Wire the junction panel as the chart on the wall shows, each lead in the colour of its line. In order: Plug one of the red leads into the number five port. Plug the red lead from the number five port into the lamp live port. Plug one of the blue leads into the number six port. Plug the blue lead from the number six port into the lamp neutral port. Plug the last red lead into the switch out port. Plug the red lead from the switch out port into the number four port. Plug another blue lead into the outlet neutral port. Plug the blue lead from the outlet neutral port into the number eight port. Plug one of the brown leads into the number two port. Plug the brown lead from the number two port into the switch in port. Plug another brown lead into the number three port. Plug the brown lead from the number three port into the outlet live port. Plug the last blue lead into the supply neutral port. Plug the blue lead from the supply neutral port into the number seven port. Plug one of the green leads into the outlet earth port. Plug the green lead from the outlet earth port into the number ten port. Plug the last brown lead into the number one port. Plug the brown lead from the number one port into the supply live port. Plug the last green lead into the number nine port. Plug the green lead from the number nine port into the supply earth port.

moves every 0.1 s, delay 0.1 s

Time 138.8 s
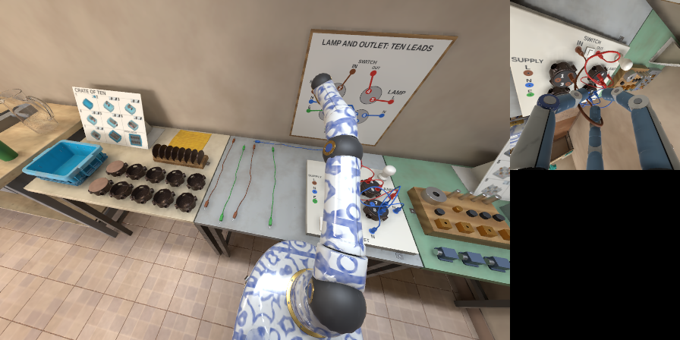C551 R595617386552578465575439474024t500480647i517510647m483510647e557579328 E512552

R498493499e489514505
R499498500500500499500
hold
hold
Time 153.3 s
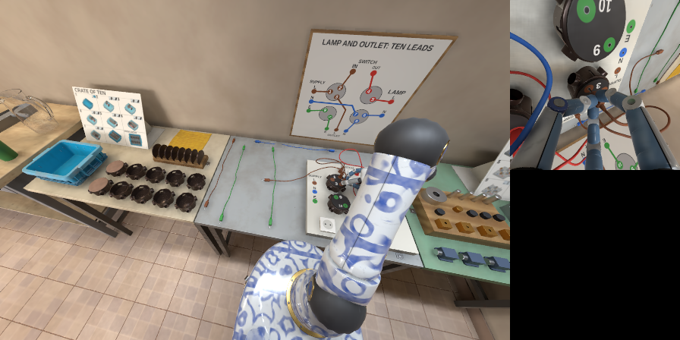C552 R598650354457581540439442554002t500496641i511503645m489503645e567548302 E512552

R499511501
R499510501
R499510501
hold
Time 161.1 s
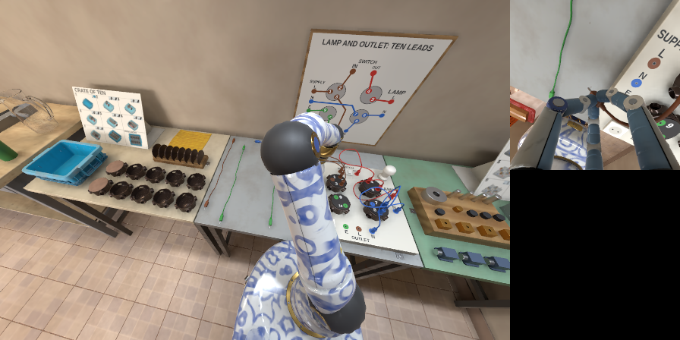C552 R552647345489599489596508474003t500495642i512504645m489504645e514547298 E512552

R547487464492505475500e476507491
R548487463493505475500e475511494
R548487464494505475500
R548488465495505474500t500509495m533489474
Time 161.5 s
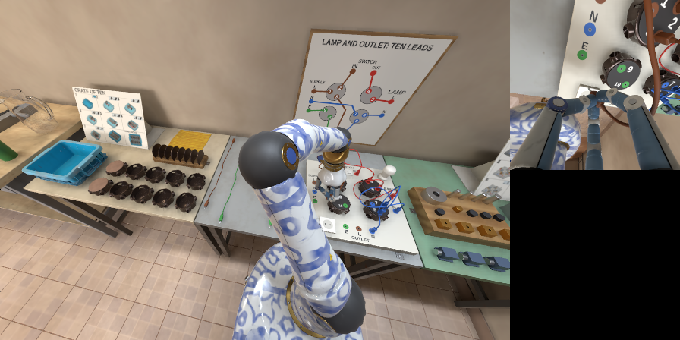C551 R574641329522595479590472467003t500495642i512504644m489504645e505548294 E512552

R548490465495504475500t500515490i471486478m529486477
R547499465496503478500
R544510467497503482500
R531526477498501489500
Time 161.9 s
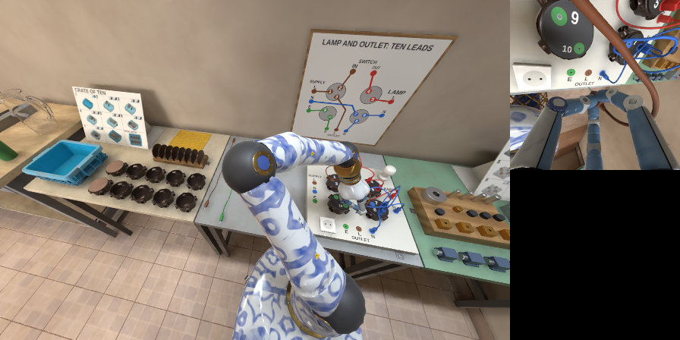C551 R595639314549583472575444465003t500496642i512503645m489503645e497556296 E512552

R516537488
R506533495499500498500
R502523498
R500513499
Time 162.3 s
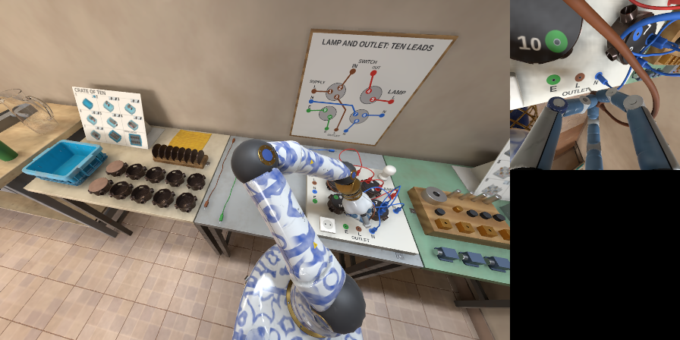C552 R602652309554578470570438465003t500496642i512503645m489503645e499563305 E512552

hold
R500501500
hold
hold
R501507499500500501500
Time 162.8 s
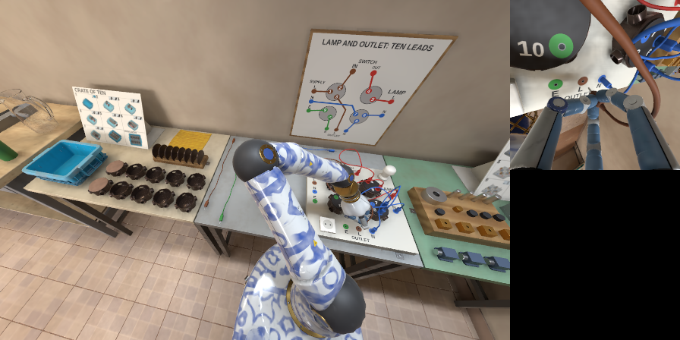C552 R602655309554578470570438465003t500496642i512503645m489503645e500564307 E512552

R501512498
R501511499501500501500
R500507499
R500505500
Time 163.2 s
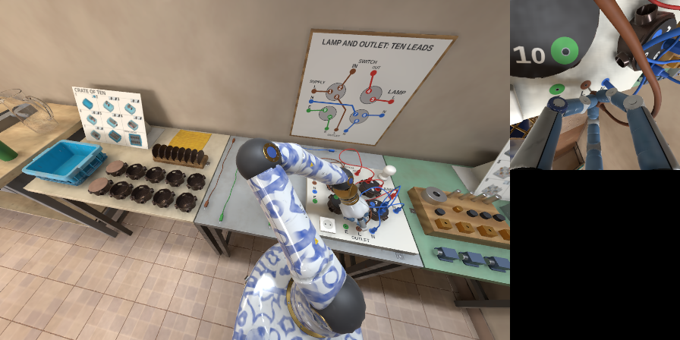C552 R602659309554579470571439465003t500496642i512503645m489503645e502565309 E512552

R500506500
R500508500
R501509500
R502510500
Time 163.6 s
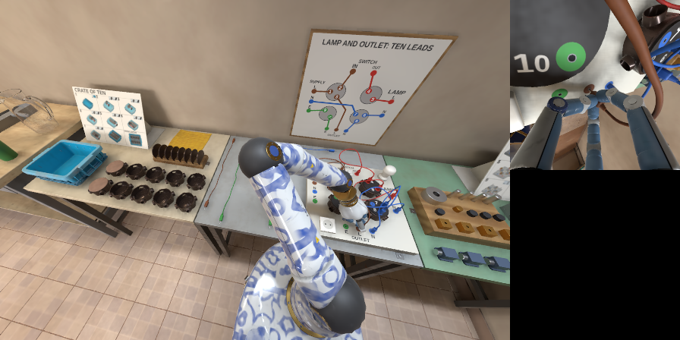C551 R602661309553579471571439464002t500496641i512504645m489503645e503566310 E512552

R502510499
R502510499
R503509499
hold
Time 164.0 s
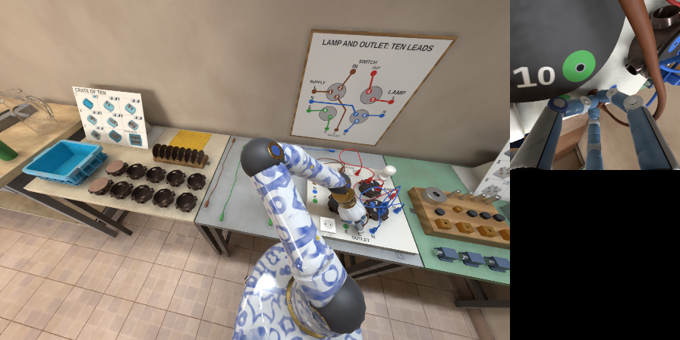C551 R602664309553579471571439464002t500497640i512504645m489504645e504567312 E512552

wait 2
R503504499t500509494i474487481m527487480
R503503499t500499500i485494491m515494491
R503501499t500487505i500502500m500503500
R503501499t500483507i505506502m494506502
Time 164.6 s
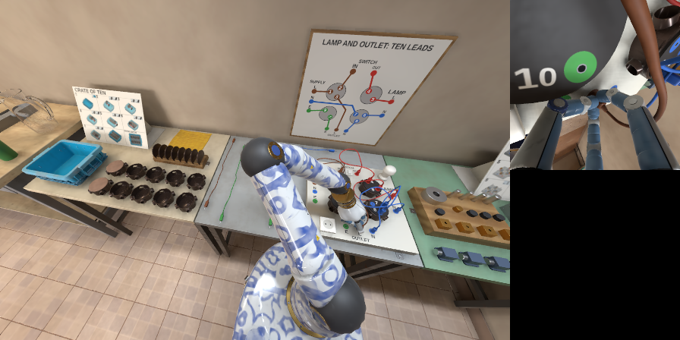C551 R602664309553579471571439464003t500497640i512504645m489503645e504567312 E512552

R502500500t500482506i506507502m494508502
R501499500t500491503i506507502m494508502
R499497501t500491503i503503501m497503501
R496495502t500492503i501500500m499500500
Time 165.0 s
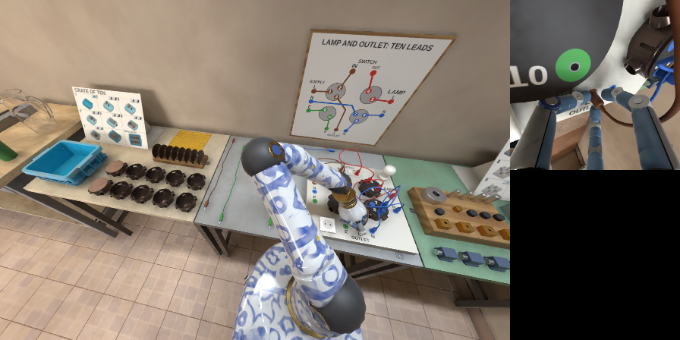C551 R602664309553580471571439464022t500484645i518511647m482511647e504567312 E512552

R490488505t500492503m501499500
R486479507m501499500
R484468509t500501500i499499500
R483461512499498501500t500504499
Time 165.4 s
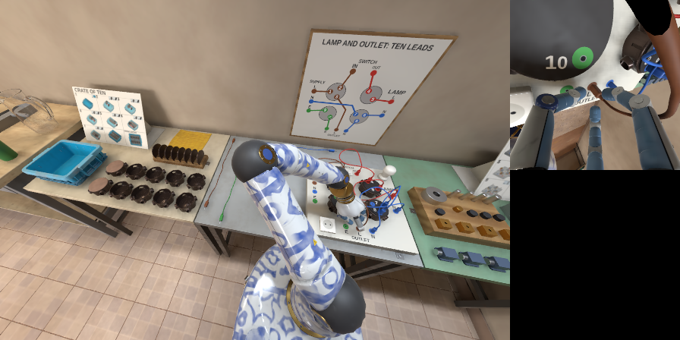C552 R598657311553580471571440464028t500476648i518510646m483510647e499565307 E512552

R481463519494489504500
R479470527488478507500
R479482533484469508500
R480493536482464509500
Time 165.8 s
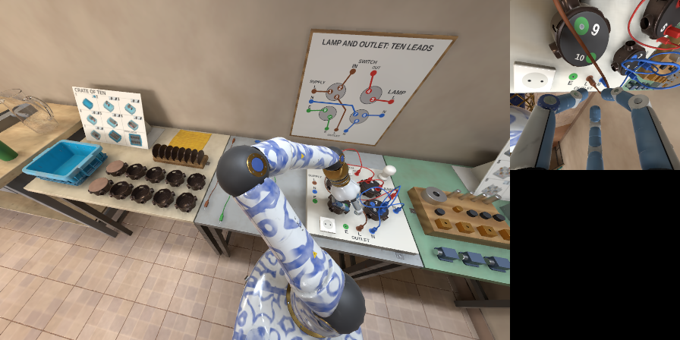C551 R589642321554581475581443489024t500480647i517510646m483510647e494558296 E512552

R482500538481462509500
R482504539482461508500
R482506538482461507500
R482506537482461506500
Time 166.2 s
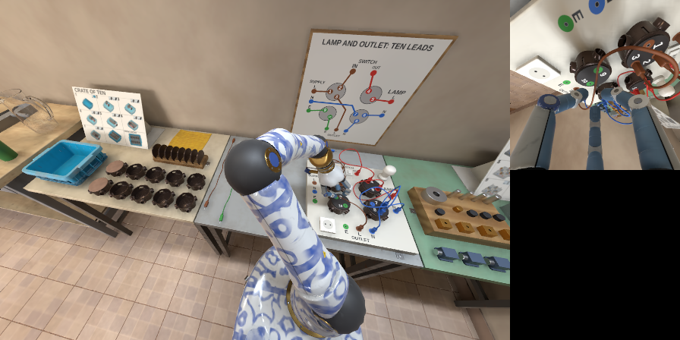C552 R581643337555582484576458550024t500480647i517510646m483510647e499552293 E512552

R483506538482461505500e511497507
R483506538482461504500e510500509
R485506539481461503500e512501511
R489506540481461502500e514502514
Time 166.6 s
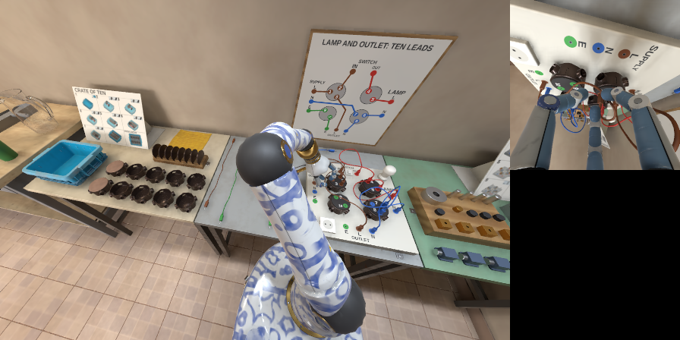C552 R573645354556582493535483592024t500480647i517510646m483510647e504551296 E512552

R494506541481460501500e515504516
R499506542482460499500
R506506541482460498500
R511506540481461497500
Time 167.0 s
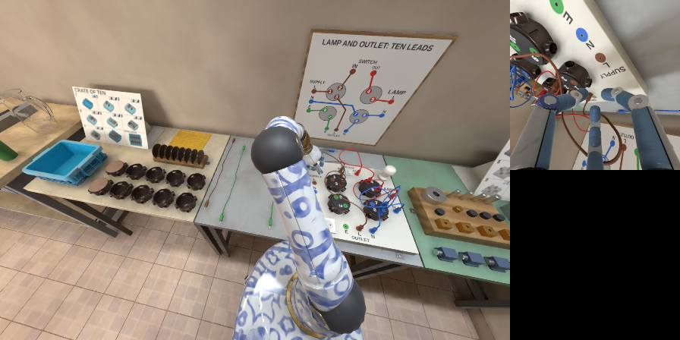C552 R571648372557582504477512597024t500480647i517510646m483510647e510554304 E512552

R516506539481461496500
R519506538481461495500
R521505537481461494500
R522506536481461492500
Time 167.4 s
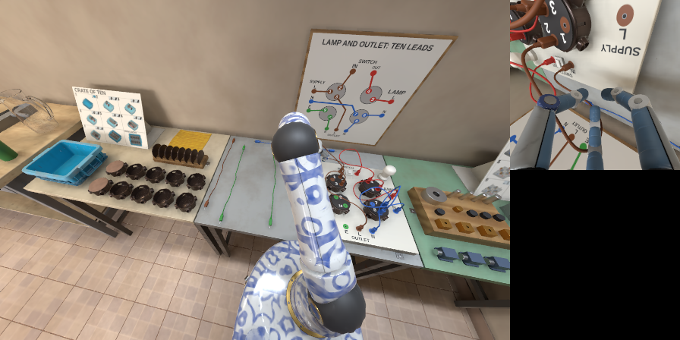C552 R578650389557581513431539562024t500480647i517510646m483510647e520558313 E512552

R521506537481461491500
R520506537481461490500
R520506538481462489500
R520508538482464489500
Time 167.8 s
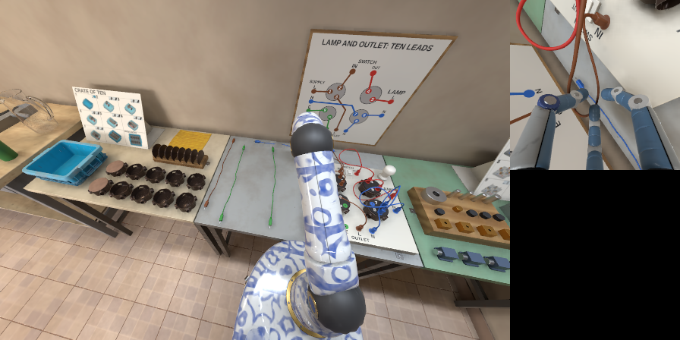C551 R587653406557579523419558502022t500480647i517510646m484509646e532564320 E512552

R520511536486473491500
R518513533492483494500
R511516526497491497500t500499500
R505516517t500496501
